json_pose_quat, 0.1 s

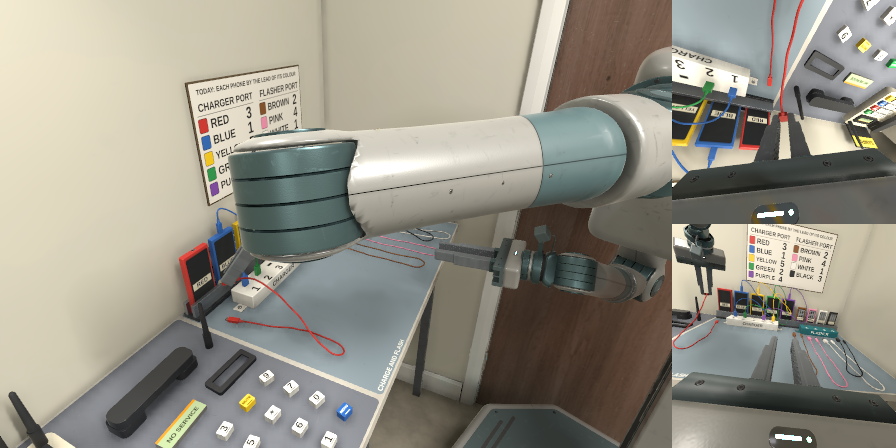R 371 133 113, 96 27 -10, 28 -96 1, 26. L 590 548 145, 39 45 -81, -77 64 -1, 15. Base. Camera 7 814 569, 64 -61 -46, -69 -72 -1
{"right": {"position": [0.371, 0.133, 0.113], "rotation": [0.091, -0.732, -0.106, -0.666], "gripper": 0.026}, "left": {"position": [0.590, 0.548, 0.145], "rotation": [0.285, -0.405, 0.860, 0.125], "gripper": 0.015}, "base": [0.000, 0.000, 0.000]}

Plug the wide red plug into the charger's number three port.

{"right": {"rotation": [0.091, -0.733, -0.106, -0.666]}, "left": {"position": [0.581, 0.520, 0.152], "rotation": [0.182, -0.558, 0.800, 0.125], "gripper": 0.000}}
